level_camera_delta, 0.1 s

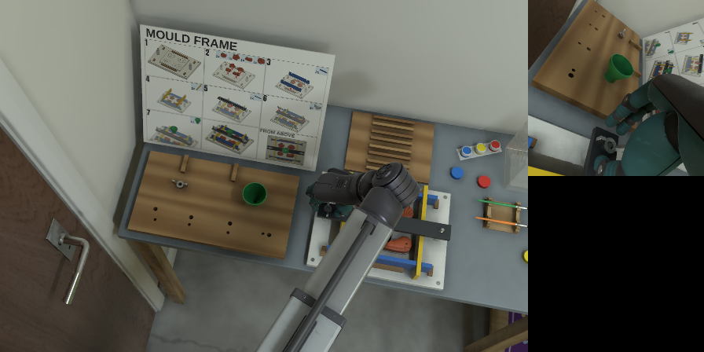R 130 1248 473, 0 100 0, -91 0 41, 33, tips 15 23 122, 24 71 123, 7 70 123, -9 32 79, -18 32 70. Base. Camera 1318, 0 92 40, 100 1 0

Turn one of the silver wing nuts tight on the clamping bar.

R500501500500500500489t500506500i500495500m500493500r500500499l501500500 B500500500
